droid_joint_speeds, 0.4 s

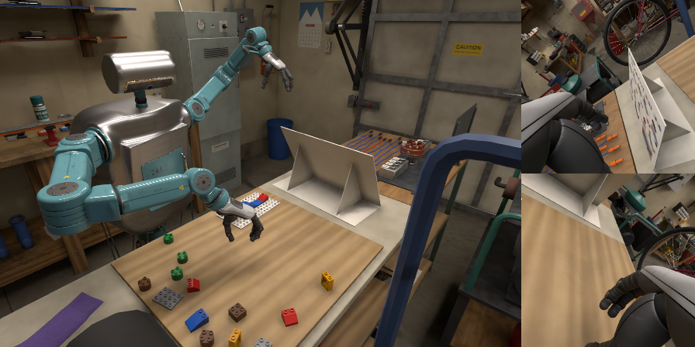R joints 97 44 -92 107 69 -55 33, 537 -121 106, 1 0 -100, 81 59 1, 44, tips 15 17 124, 24 76 125, 7 76 125. L joints 40 108 12 99 109 -94 12, 347 478 407, 0 0 -100, -100 0 0, 96, tips 15 12 123, 21 -106 124, 4 -106 125. Torso joints 295. Base. Camera 909 -708 657, -42 79 -45, 88 47 1

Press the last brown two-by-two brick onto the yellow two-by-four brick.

[-0.14, 0.13, 0.24, -0.84, 1.18, -0.02, -2.08, 0.54, 0.000, 0.000, 0.000, 0.000, 0.000, 0.000, 0.000, 0.000, 0.000, 0.00, 0.00, 0.00, 0.00, 0.00, 0.00, 0.00, 0.00, 0.000, 0.000, 0.000, 0.000, 0.000, 0.000, 0.000, 0.000, 0.000, 0.000, 0.000, 0.000, 0.000]
